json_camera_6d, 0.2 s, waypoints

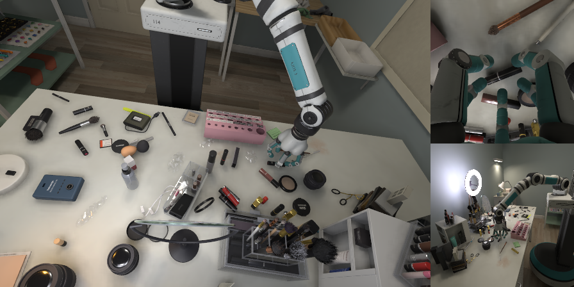R 259 54 782, -15 57 81, 11 82 -56, 50, tips 0 -33 147, 33 -11 147, 19 27 146, -19 27 147, -32 -10 147. Base. Camera 661, 14 -59 -80
{"arm": {"position": [0.259, 0.054, 0.782], "rotation": [0.983, 0.000, 0.184, 0.105, 0.820, -0.563], "gripper": 0.050, "thumb": [0.000, -0.033, 0.147], "index": [0.033, -0.011, 0.147], "middle": [0.019, 0.027, 0.146], "ring": [-0.019, 0.027, 0.147], "little": [-0.032, -0.010, 0.147]}, "base": [0.000, 0.000, 0.000]}

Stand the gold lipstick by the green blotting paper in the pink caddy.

{"arm": {"position": [0.269, 0.033, 0.781], "rotation": [0.882, -0.300, 0.364, 0.447, 0.779, -0.439], "gripper": 0.044, "thumb": [0.000, -0.030, 0.146], "index": [0.028, -0.010, 0.145], "middle": [0.017, 0.024, 0.145], "ring": [-0.016, 0.023, 0.146], "little": [-0.028, -0.009, 0.146]}, "base": [0.000, 0.000, 0.000]}
